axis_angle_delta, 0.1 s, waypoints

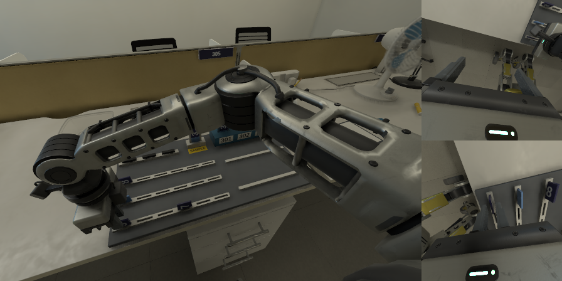R 351 129 58, 0 0 -100, 100 0 0, 18. L 280 320 303, 0 0 -100, 0 -100 0, 110. Base. Head -18 42. Camera 120 -26 461, 71 -23 -67, -31 -95 0

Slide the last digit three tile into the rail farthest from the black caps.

right position: 0.0 0.0 -0.9; rotation: 0.22 -0.77 -0.60 0.4
left position: 0.0 0.0 0.0
base: 0.0 0.0 0.1
